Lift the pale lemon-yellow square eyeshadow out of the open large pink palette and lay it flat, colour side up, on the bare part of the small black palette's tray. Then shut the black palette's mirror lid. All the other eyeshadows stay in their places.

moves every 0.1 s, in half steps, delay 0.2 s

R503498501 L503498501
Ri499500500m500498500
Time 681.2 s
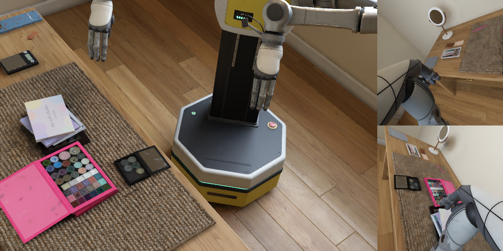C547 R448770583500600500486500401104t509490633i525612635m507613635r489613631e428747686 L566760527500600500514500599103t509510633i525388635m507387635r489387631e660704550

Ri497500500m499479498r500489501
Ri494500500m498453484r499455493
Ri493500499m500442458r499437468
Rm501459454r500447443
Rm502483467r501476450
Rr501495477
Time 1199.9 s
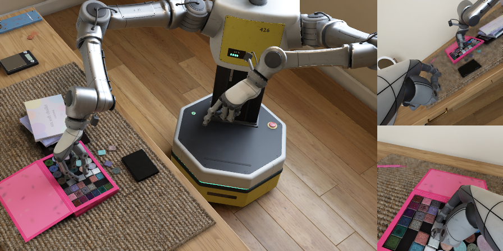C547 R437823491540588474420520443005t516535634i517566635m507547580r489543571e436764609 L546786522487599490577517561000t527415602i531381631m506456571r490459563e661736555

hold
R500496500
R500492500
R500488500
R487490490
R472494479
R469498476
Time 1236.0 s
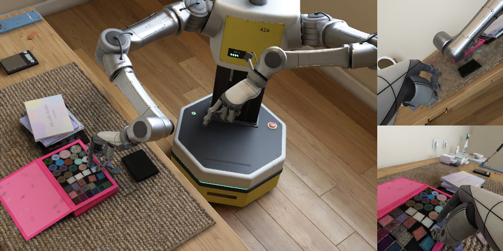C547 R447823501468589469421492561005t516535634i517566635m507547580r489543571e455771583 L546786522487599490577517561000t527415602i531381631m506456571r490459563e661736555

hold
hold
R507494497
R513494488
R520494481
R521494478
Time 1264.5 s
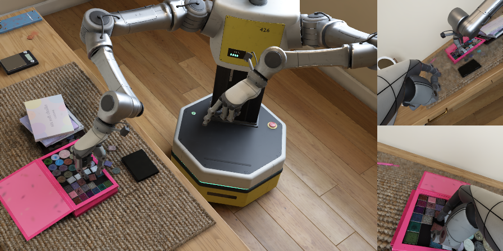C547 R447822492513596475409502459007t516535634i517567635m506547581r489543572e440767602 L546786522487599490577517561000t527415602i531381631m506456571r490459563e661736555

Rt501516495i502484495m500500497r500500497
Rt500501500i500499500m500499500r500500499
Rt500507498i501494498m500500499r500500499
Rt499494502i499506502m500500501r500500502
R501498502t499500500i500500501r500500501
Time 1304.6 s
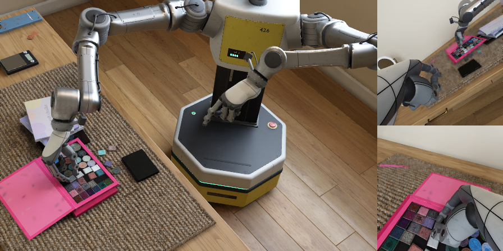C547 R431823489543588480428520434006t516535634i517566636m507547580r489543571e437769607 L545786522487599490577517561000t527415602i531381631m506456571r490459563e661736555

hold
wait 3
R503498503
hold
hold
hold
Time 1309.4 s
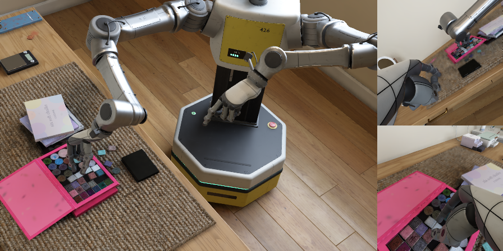C547 R436820494492588453417520552006t516535634i517566636m507547580r489543571e447767592 L546786522487599489577517561000t527415602i531381631m506456571r490459563e661736555

R506502504501514502500
R506506504500506500500
R503506503
hold
hold
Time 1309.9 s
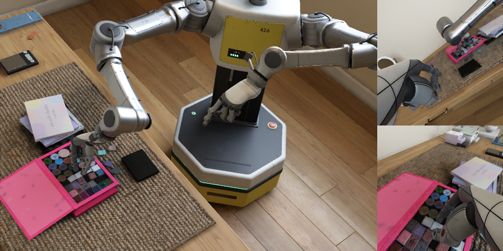C547 R437822495486588455424520562006t516535634i517566636m507547580r489543571e450769589 L545786522487599490577517561000t527415602i531381631m506456571r490459563e661736555

hold
R494494507505500507500
R487492512510500513500
R483492516515500520500
R478494520518500523500
R480494519517500521500
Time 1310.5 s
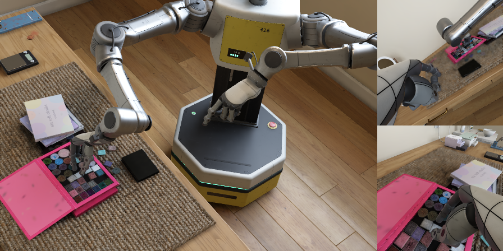C547 R435822496480589459423512563006t516535634i517566636m507547580r489543571e451769587 L546786522487599490577517561000t527415602i531381631m506456571r490459563e661736555

R483496516513500516500
R489500511509500511500
R493504509
R498502505502500504500
hold
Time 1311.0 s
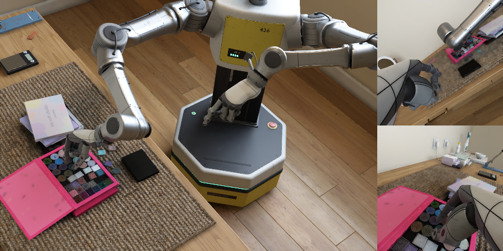C547 R429822500467590470423493563006t516535634i517566636m507547580r489543571e452769586 L545786522487599490577517561000t527415602i531381631m506456571r490459563e661736555

hold
hold
R501498502
R501500502
hold
hold
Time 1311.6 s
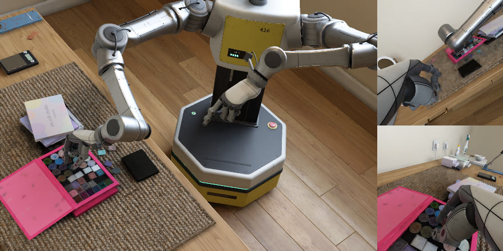C547 R429822501466589470423492563006t516535634i517566636m507547581r489543571e452770586 L546786522487599490577517561000t527415602i531381631m506456571r490459563e661736555

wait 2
R503498501
hold
R501500502e506500493
Re506498493
hold
R503496503
hold
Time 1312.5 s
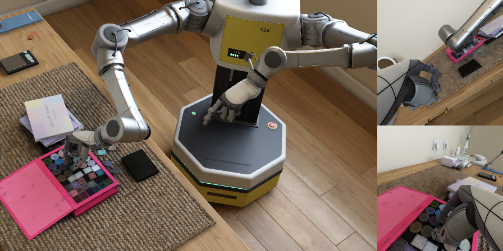C547 R428823500466589470423492563006t516535634i517566636m507547581r489543571e452769586 L545786522487599490577517561000t527415602i531381631m506456571r490459563e661736555

hold
hold
R503498501
hold
hold
hold
hold
R501498502
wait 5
R502498504
hold
R502496504
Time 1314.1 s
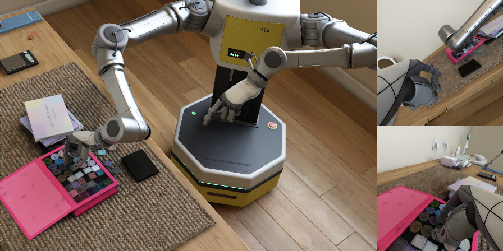C547 R429823500466589470423492563006t516535634i517566636m507547581r489543571e452769586 L546786522487599490577517561000t527415602i531381631m506456571r490459563e661736555

R502496504
hold
hold
hold
R502498504
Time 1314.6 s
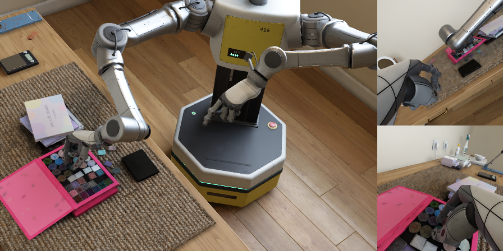C547 R428823501466589470423492563006t516535634i517566636m507547581r489543571e452769586 L545786522487599490577517561000t527415602i531381631m506456571r490459563e661736555

hold
hold
R501496502
hold
R502496504
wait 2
R501498502
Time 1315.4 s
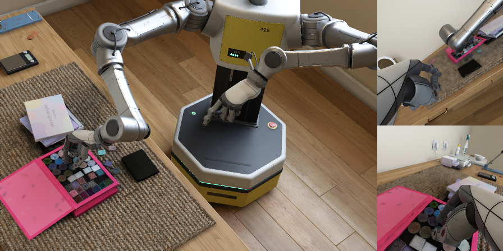C547 R428823501466589470423492563006t516534634i517566636m507547581r489543571e451769587 L546786522487599490577517561000t527415602i531381631m506456571r490459563e661736555

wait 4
R502496504
hold
hold
hold
R502498504
hold
hold
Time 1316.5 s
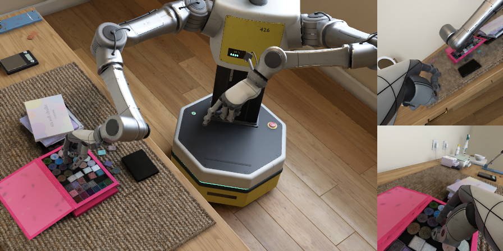C547 R428823502466589470423492563006t516534634i517566636m507547580r489543571e451769587 L546786522487599490577517561000t527415602i531381631m506456571r490459563e661736555

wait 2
R503496501
R503494501
R503490501
R503486501
R503484501
R503484501
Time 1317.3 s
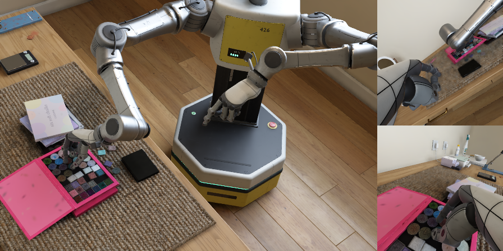C547 R428822502466589470423492563006t516534634i517566636m507547580r489543571e451768587 L545786522487599490577517561000t527415602i531381631m506456571r490459563e661736555

hold
R502494504
hold
hold
R503494501503492501500t500499500i500502500
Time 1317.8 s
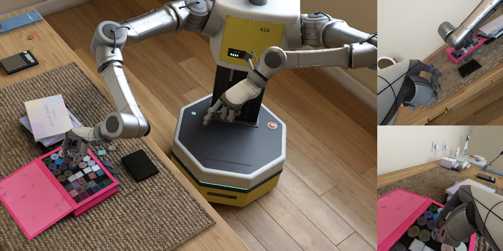C547 R428820502466589470423492563006t516534634i517566636m507547580r489543571e451768587 L545786522487599490577517561000t527415602i531381631m506456571r490459563e661736555

R501488502505482502500t499496500i499505500
R503482507508474503500t499492500i499508500
R505482513509468505500t498490500i499510500
R506486515510464504500t498489500i500511500
R504490516510464504500t499491500i500510500e479482533
